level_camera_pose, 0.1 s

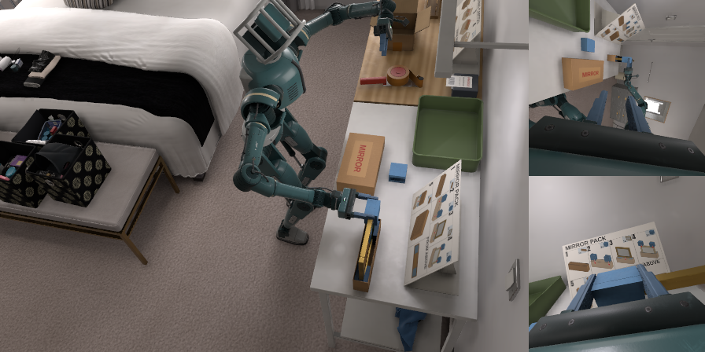R 155 1498 959, 95 1 -31, -31 1 -95, 69. L 286 1320 1624, -19 41 -89, -25 -90 -36, 34. Base. Camera 2491, -13 78 61, 99 17 0
R539875490595501469469501405069 L571830656481541411475410464034 B500500500

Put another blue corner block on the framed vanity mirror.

R539875490595501469469501405059
